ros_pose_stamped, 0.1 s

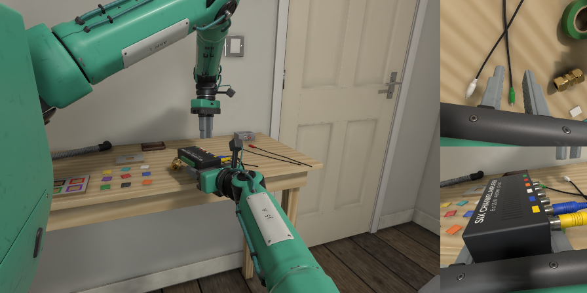R 420 445 47, -26 96 -7, 97 26 -1, 60. L 493 635 85, -7 -18 -98, -79 -58 17, 24. Camera 246 -203 324, 32 90 -31, 94 -33 0
right_pose: {position: {x: 0.4198, y: 0.4452, z: 0.0473}, orientation: {x: -0.450, y: -0.579, z: -0.412, w: 0.541}}
right_gripper: {position: 0.0598}
left_pose: {position: {x: 0.4927, y: 0.6345, z: 0.0852}, orientation: {x: 0.890, y: -0.445, z: 0.011, w: 0.098}}
left_gripper: {position: 0.0236}

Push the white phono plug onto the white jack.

right_pose: {position: {x: 0.4197, y: 0.4453, z: 0.0481}, orientation: {x: -0.449, y: -0.578, z: -0.413, w: 0.542}}
right_gripper: {position: 0.0498}
left_pose: {position: {x: 0.4964, y: 0.6768, z: 0.0693}, orientation: {x: 0.836, y: -0.547, z: 0.005, w: 0.039}}
